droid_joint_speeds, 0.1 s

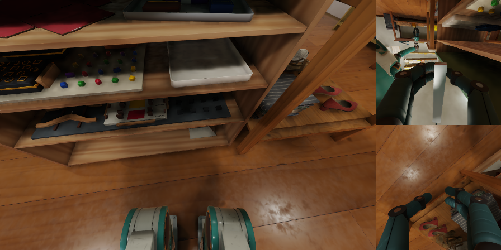R joints -9 76 13 101 74 -64 -54, 303 -561 583, 1 0 -100, 51 86 1, 26, tips 0 -22 145, 12 21 146, -12 21 146. L joints 53 100 -98 102 -146 -81 98, 301 330 733, 35 -94 1, 94 35 0, 17, tips 0 21 144, 12 -13 146, -12 -13 146. Torso joints 327. Base. Head 0 57. Camera 158 0 834, 54 0 -84, 0 -100 0

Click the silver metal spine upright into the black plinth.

[0.00, -0.01, -0.10, -0.03, -0.01, 0.00, -0.01, 0.80, 0.000, 0.000, 0.000, 0.000, 0.000, 0.000, 0.000, 0.000, 0.000, -0.17, -0.06, 0.12, -0.05, -0.01, 0.01, -0.01, 0.98, 0.000, 0.000, 0.000, 0.000, 0.000, 0.000, 0.000, 0.000, 0.000, 0.092, 0.000, 0.000, 0.00, 0.00, 0.00]
